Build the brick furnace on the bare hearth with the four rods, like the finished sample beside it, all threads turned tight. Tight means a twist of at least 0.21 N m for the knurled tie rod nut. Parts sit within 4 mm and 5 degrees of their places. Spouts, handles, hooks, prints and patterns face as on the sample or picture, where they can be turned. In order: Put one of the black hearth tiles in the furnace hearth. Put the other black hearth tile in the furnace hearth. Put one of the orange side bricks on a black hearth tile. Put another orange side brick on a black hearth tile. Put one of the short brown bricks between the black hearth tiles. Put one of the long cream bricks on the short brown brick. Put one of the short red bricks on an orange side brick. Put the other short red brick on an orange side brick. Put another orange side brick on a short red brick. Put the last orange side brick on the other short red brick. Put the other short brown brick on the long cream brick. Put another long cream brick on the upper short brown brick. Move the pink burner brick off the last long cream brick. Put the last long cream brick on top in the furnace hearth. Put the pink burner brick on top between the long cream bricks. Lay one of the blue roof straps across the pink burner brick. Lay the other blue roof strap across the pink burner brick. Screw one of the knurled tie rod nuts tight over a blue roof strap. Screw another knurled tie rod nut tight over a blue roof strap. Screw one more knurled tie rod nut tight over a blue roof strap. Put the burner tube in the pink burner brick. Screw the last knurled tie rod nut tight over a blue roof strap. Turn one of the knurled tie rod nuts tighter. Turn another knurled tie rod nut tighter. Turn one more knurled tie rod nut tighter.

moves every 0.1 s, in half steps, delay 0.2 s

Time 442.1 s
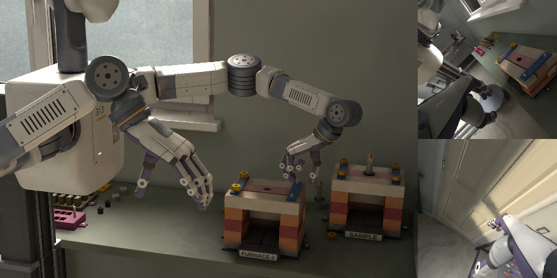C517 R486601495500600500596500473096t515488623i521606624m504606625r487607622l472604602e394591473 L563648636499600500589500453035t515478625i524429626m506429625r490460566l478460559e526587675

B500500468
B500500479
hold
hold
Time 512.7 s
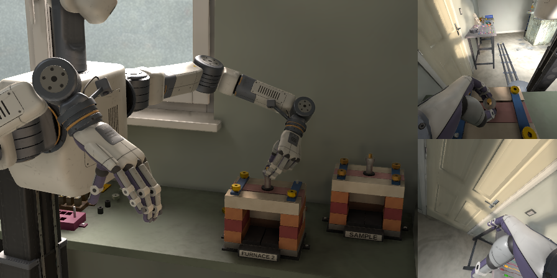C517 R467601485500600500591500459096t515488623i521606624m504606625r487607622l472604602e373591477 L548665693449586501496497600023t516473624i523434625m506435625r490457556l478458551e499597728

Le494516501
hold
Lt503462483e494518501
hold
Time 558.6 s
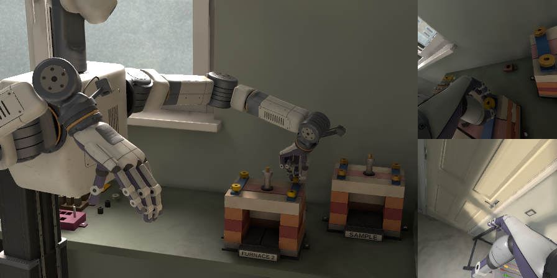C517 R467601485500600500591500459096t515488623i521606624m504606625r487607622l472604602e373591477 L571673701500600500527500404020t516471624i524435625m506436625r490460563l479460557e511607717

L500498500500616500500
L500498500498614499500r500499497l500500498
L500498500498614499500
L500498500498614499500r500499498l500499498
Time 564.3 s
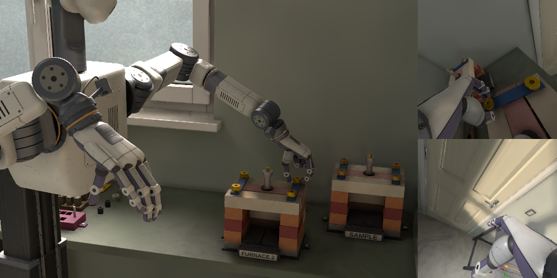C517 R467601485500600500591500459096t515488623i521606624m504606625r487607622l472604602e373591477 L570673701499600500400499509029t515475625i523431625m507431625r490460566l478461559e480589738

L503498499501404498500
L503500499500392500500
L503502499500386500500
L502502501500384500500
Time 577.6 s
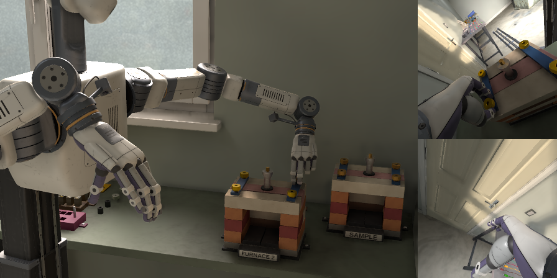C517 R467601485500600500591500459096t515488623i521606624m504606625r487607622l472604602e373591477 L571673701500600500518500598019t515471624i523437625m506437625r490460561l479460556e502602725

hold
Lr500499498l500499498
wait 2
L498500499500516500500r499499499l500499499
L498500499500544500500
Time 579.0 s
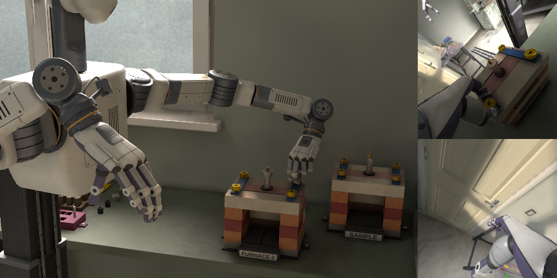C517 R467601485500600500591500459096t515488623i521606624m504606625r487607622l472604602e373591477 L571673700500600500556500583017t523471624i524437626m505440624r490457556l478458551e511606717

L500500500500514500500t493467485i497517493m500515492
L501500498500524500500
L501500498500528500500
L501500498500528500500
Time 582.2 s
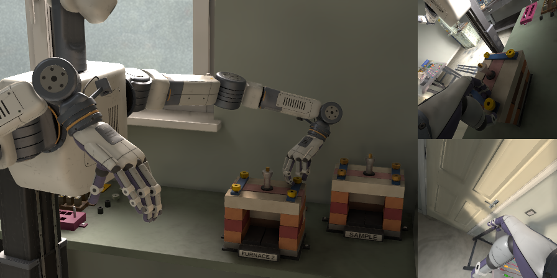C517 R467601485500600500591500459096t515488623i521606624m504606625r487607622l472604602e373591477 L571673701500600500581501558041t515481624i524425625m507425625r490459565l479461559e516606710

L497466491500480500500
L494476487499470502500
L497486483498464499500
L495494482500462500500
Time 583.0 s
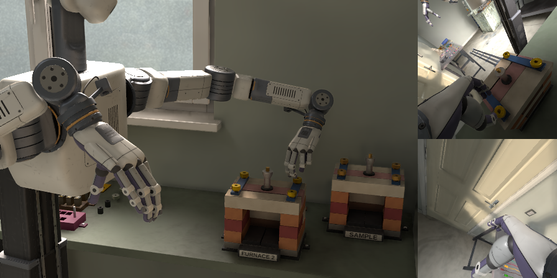C517 R467601485500600500591500459096t515488623i521606624m504606625r487607622l472604602e373591477 L570665696500600500556500583041t515481624i524425625m507425625r490460566l479461560e509602719

L495496482498460499500
L495496482500460500500
L495498482500460500500
L495498482498460499500
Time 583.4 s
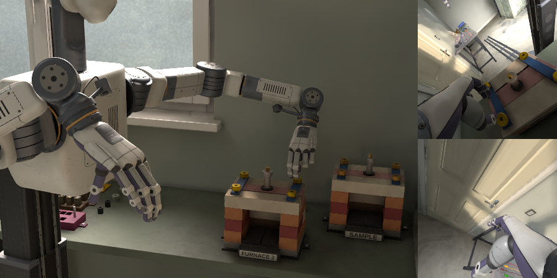C517 R467601485500600500591500459096t515488623i521606624m504606625r487607622l472604602e373591477 L568664692500600500531500595041t515481624i524425625m507425625r490460566l479461560e503600725

L495496482498460499500
L495496482500460500500
L495496482500460500500
L495496482498460499500
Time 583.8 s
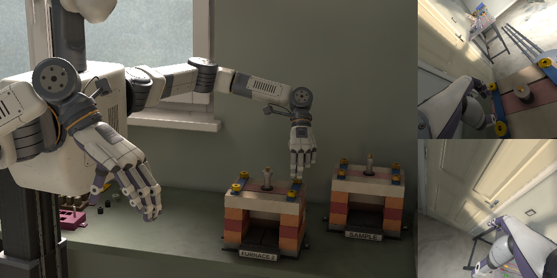C517 R467601485500600500591500459096t515488623i521606624m504606625r487607622l472604602e373591477 L568664689500600500507500600041t515481624i524425625m507425625r490460566l479461560e496598730

L495496482498460499500
L493496481500462500500
L495498482500460500500
L495498482500460500500
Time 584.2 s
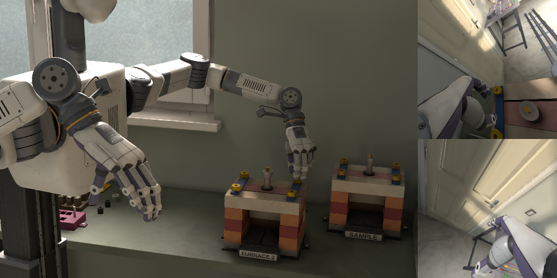C517 R467601485500600500591500459096t515488623i521606624m504606625r487607622l472604602e373591477 L566663685500600500476500597041t515481624i524425625m507425625r490460566l479461560e490595734

L494498484500460500500
L495496482500460500500
L495496482500460500500e482496510
L495496482500460500500e485498509
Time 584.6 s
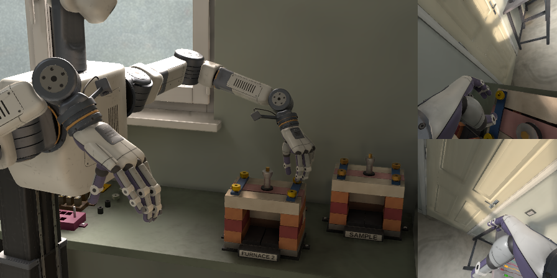C517 R467601485500600500591500459096t515488623i521606624m504606625r487607622l472604602e373591477 L565662682500600500450500587041t515481624i524425625m507425625r490460566l479461560e485593736

L495496482500460500500e486498507
L494496480498460499500e489496505
L493498481500460500500
L495498482500460500500
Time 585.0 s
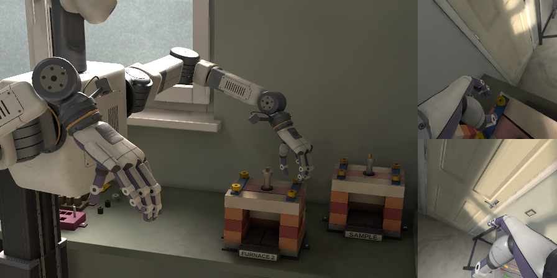C517 R467601485500600500591500459096t515488623i521606624m504606625r487607622l472604602e373591477 L564662679500600501431500572041t515481624i524425625m507425625r490460566l479461560e481592738

L497498483500462500500
L497504486498470499500
L498516492500480500500
L498520496
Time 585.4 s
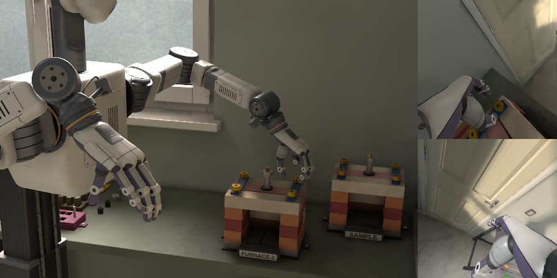C517 R467601485500600500591500459096t515488623i521606624m504606625r487607622l472604602e373591477 L563661675500600500413500549041t515481624i524425625m507425625r490460566l479461560e481592738

hold
hold
L500500500
hold
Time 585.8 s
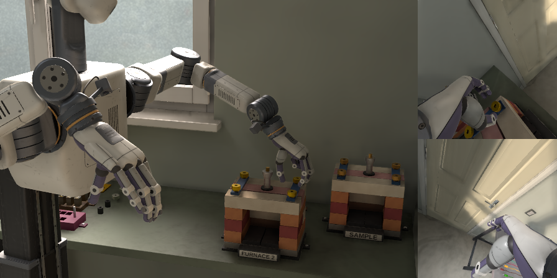C517 R467601485500600500591500459096t515488623i521606624m504606625r487607622l472604602e373591477 L563664674500600500410500543041t515481624i524425625m507425625r490460566l479461560e482592737

L500502500m500501500
L502512501t501492500i499503500m499504499r500500499l500500499
L502524501500498500500t500497501m500502500r499500500l501500500
L502534501t501489498i499505499m500506498r500500499l500500499
L500534500t500502500i501500500m500500501r500500501l500500501
L500532500m500499500
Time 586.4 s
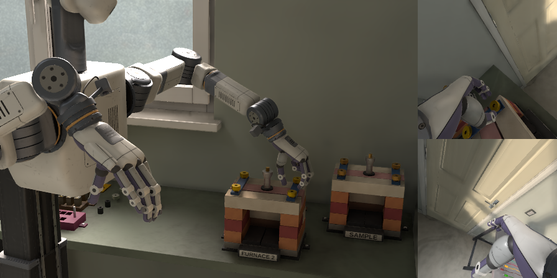C517 R467601485500600500591500459096t515488623i521606624m504606625r487607622l472604602e373591477 L563667674500600500410500543034t515477624i523428625m506428625r490460566l479461559e483593737

L500528500498498499500
L500518500m500499500l501500500
hold
hold
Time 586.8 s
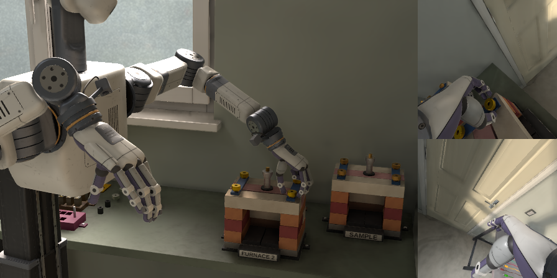C517 R467601485500600500591500459096t515488623i521606624m504606625r487607622l472604602e373591477 L563673674500600500409500542036t515478624i524428625m506428625r490460567l478461560e484594736

hold
Lt500495500i500504500m500505500
hold
Li499504500m500505500
Lt500496500i499504500m500505500
Li500504500m500505500
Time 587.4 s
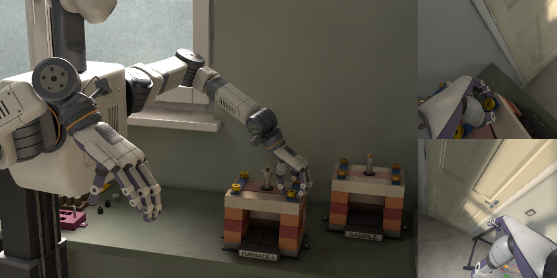C517 R467601485500600500591500459096t515488623i521606624m504606625r487607622l472604602e373591477 L563673674500600500409501542029t515475624i524431625m506431625r490460567l479461560e485594736

Lt500501500i500504500m500505500
Li500504500m500500499
Lt500493498i499502499m500504498r500500499l500500499
Lt502478494i499508497m499510496r500500497l500500498
Lt502473491i498511496m499513495l501500497
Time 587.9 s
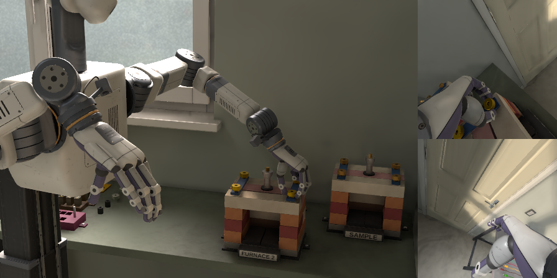C517 R467601485500600500591500459096t515488623i521606624m504606625r487607622l472604602e373591477 L563673674501600500409501542024t515475624i524436625m507435625r490460567l479461560e485594736

Lt502475492r500500497
Li498512497r500500497l501499497
Lm500513495r500500497
Li499512496r500500497l500500498
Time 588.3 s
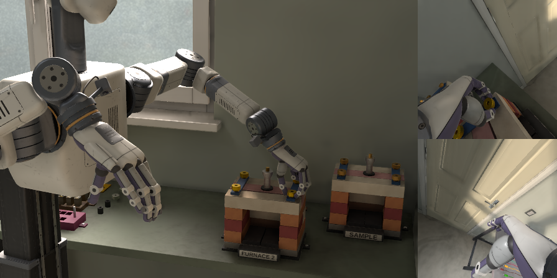C517 R467601485500600500591500459096t515488623i521606624m504606625r487607622l472604602e373591477 L563673674500600500409501542020t515471624i523436625m506436625r490460563l479461557e485594736

Lt502475491r500500497l500500498
hold
Lr500499497l500499498
L500500500500502500500
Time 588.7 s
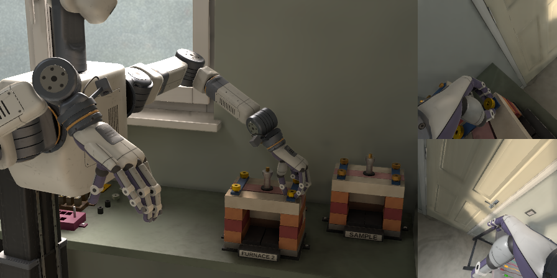C517 R467601485500600500591500459096t515488623i521606624m504606625r487607622l472604602e373591477 L563673674500600500409501542020t515471624i524437625m506437625r490460560l479461554e484594736

hold
L501498498500504500500t502474490m499513494r500499499l500499499
L500500500500512500500t502473490i498512496
L500500500499526502500m499514494l500499499
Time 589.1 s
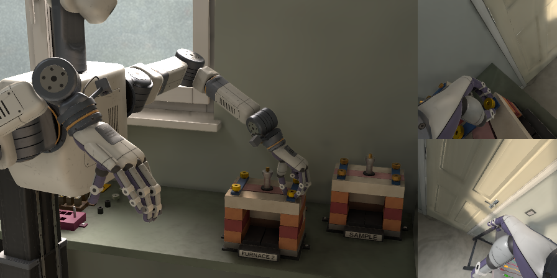C517 R467601485500600500591500459096t515488623i521606624m504606625r487607622l472604602e373591477 L563673674500600500410501543019t515471624i524437625m506437625r490459557l479460552e484594736

L500500500501540503500t502472490i497513496r499499499
L500500500502552501500t502472489
L500500500500560500500
L500500500498562499500
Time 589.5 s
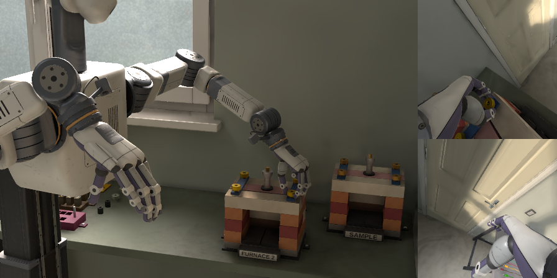C517 R467601485500600500591500459096t515488623i521606624m504606625r487607622l472604602e373591477 L563673674499600500420499560019t516471624i524437625m505437625r490458556l478458551e485594736

L500500500500568500500
L501500498500578500500
L501500498498586499500t499473490i498515495r500499499
L501500498498598499500
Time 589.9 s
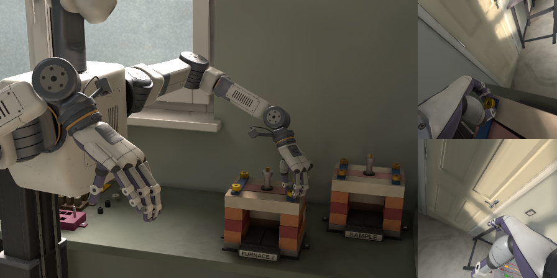C517 R467601485500600500591500459096t515488623i521606624m504606625r487607622l472604602e373591477 L563673674499600500454499589019t518470624i523436625m505437625r490458556l478458551e488595735

L498500499500608500500t498471488i499515494m501514493e573528450
L498500499500592500500t498468486i498517493m500515492
L498498499500566500500
L497498501500534500500t496467486m500515493
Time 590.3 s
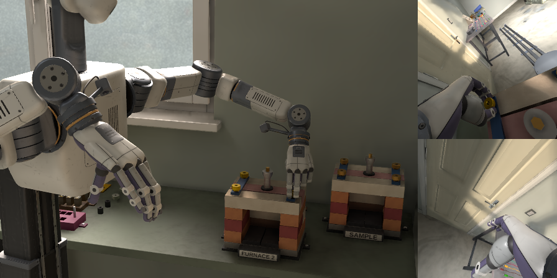C517 R467601485500600500591500459096t515488623i521606624m504606625r487607622l472604602e373591477 L564673674500600499518501598018t519471624i523436625m506438625r490457556l478458551e499601728

hold
hold
Lt494467485i499517494m500514493
hold
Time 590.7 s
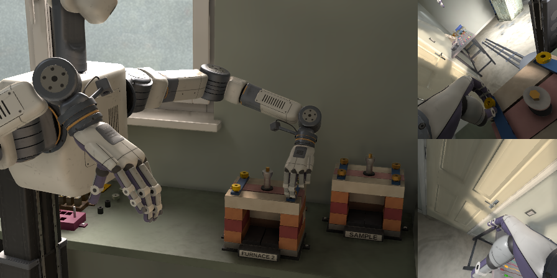C517 R467601485500600500591500459096t515488623i521606624m504606625r487607622l472604602e373591477 L564673674500600499539501592018t520470624i522436625m506439625r490457556l478458551e505603723

L497498501500506500500
L497498501500518500500
L497498501500528500500t493468485
L497498501501532498500
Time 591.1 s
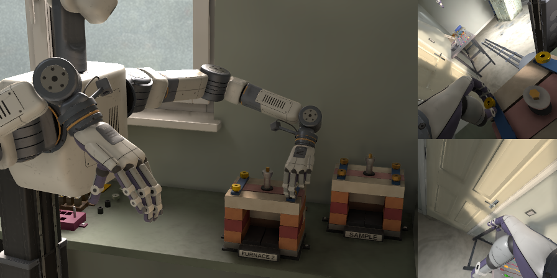C517 R467601485500600500591500459096t515488623i521606624m504606625r487607622l472604602e373591477 L564673674500600499540501591018t519470624i524436625m506438625r490457556l478458551e505603723

L497498501501526498500
L497498501502516501500
hold
hold
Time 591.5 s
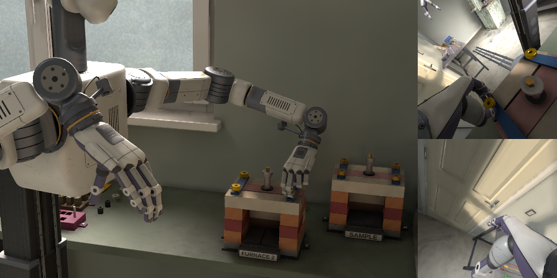C517 R467601485500600500591500459096t515488623i521606624m504606625r487607622l472604602e373591477 L564673674500600499556500583018t518470624i524436625m506438625r490457556l478458551e508604720

L497498501500512500500
L497498501500524500500t492468486
L497498501500532500500
L497498501500530500500
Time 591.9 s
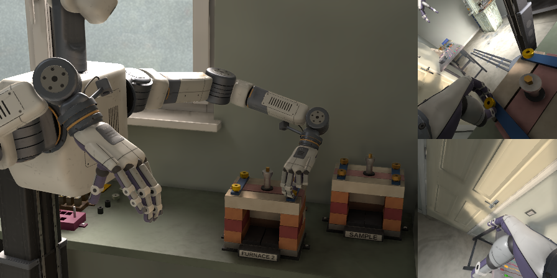C517 R467601485500600500591500459096t515488623i521606624m504606625r487607622l472604602e373591477 L564673674499600500559501581018t518470624i524436625m506438625r490457556l478458551e509604719

L497498501501520498500
hold
L496498502500504500500
hold
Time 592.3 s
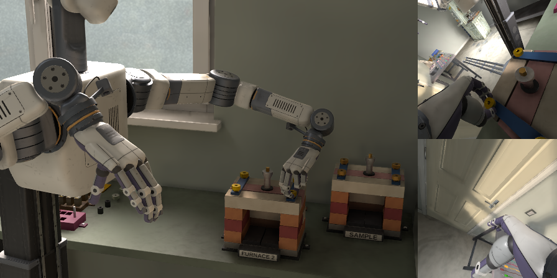C517 R467601485500600500591500459096t515488623i521606624m504606625r487607622l472604602e373591477 L564673674500600500572500569018t518470624i524436625m506439624r490457556l478458551e512605716

hold
Lt495483494i499509497m500507497
Lt499500500i500501500m500501500
Lt500502500i500498500m500498500
Lt500504500i500496500m500496500
Lt498509500i500489500m500489500r500501502l500501501
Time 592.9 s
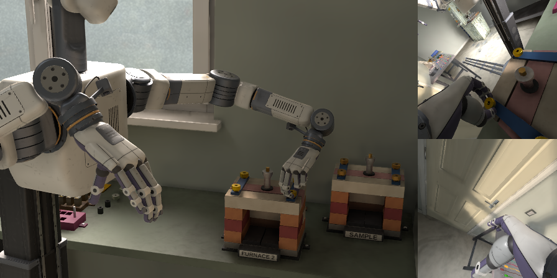C517 R467601485500600500591500459096t515488623i521606624m504606625r487607622l472604602e373591477 L564673674500600499572501569020t518472624i524435625m506438625r490457556l478458551e512605716

Lt497509500i500492500m501488500r500503503l500501503
Lt498506500m501491500r500502506
Lt499501500m500497500r500501504l501502506
L501498498t499499500l500500503
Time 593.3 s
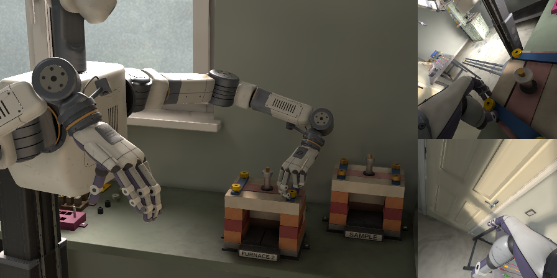C517 R467601485500600500591500459096t515488623i521606624m504606625r487607622l472604602e373591477 L563673674500600499573501569038t517480624i524427625m506428625r490459557l478459552e512605716

Lm500501500r500500502l500500503
L500488500r500500502
L499472502500498500500r500500502l501501503
L493460503500490500500r500500502
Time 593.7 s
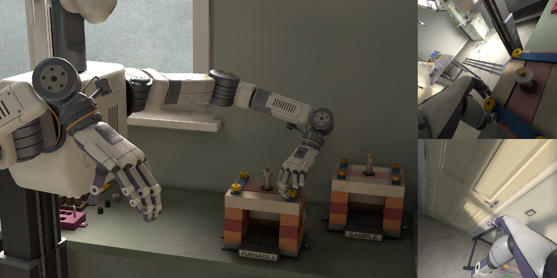C517 R467601485500600500591500459096t515488623i521606624m504606625r487607622l472604602e373591477 L563673674500600500573501569041t515481624i524426625m506425625r490460562l478460557e512605716

L483458503500478500500r500500502l501500501
L477462506500468500500r500500502
L470466509500462500500
L470472509500460500500
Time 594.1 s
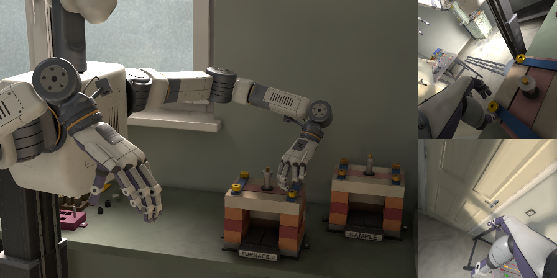C517 R467601485500600500591500459096t515488623i521606624m504606625r487607622l472604602e373591477 L562667674500600500568500573040t515481624i524426625m506425625r490460565l479461559e509603719

L470478509500458500500
L473482509500458500500
L471484507500460500500
L471490507498460499500
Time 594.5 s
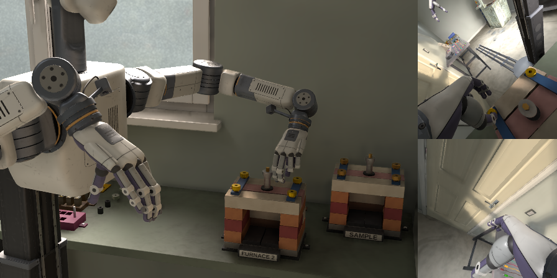C517 R467601485500600500591500459096t515488623i521606624m504606625r487607622l472604602e373591477 L556661676500600500546500589040t515481624i524426625m506425625r490460566l479460559e499599728

L470494509498460499500
L470498509499460502500
L471498507499460502500
L471500507500460500500e443484525
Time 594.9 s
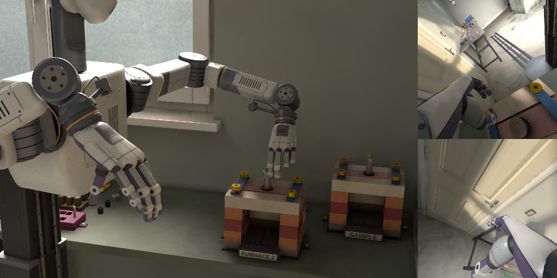C517 R467601485500600500591500459096t515488623i521606624m504606625r487607622l472604602e373591477 L551658677500600500519500598040t515481624i524426625m506426625r490460566l479460559e487594735

L471500507500460500500
L471498507500460500500
L470500509500458500500
L470500509500460500500
